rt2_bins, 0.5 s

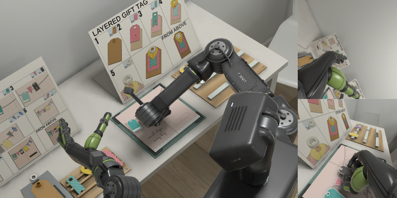R 512 -257 19, 46 -8 -89, -17 -99 0, 12, tips 18 27 107, 18 63 107, 6 43 68, -10 41 60, -22 40 55. L 417 131 456, 52 -85 5, -83 -48 27, 96, tips 15 12 123, 21 -106 124, 4 -106 125, -13 -107 122, -28 -104 102. Base. Camera -157 639 1389, 39 -52 -76, -84 -55 -5

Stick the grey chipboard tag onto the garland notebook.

0 129 130 127 128 128 128 232 128 128 128 128 128 128 128 128 128 128 128 128 128 128 128 128 128 128 128 128 128 0 128 128 128 128 128 128 128 128 128 128 128 128 128 128 128 128 128 128
